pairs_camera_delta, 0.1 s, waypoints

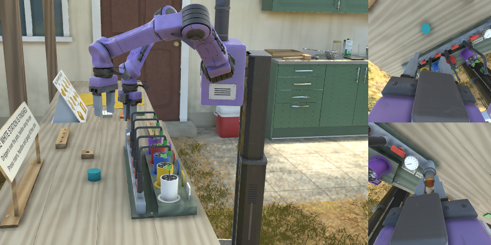R -233 -17 1752, -3 96 28, -83 -19 53, 24. L -279 -41 1427, -2 96 28, 52 -23 83, 51. Base. Camera 626, 2 -96 -28

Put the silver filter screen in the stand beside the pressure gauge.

R: position x=+0 y=+9 z=+3 rotation rx=-0.2 ry=+0.3 rz=-0.7 grip=-3 | L: position x=+0 y=+0 z=+0 rotation rx=+0.1 ry=+0.1 rz=-0.2 | base forward=+0 left=+0 turn_left=+0.0
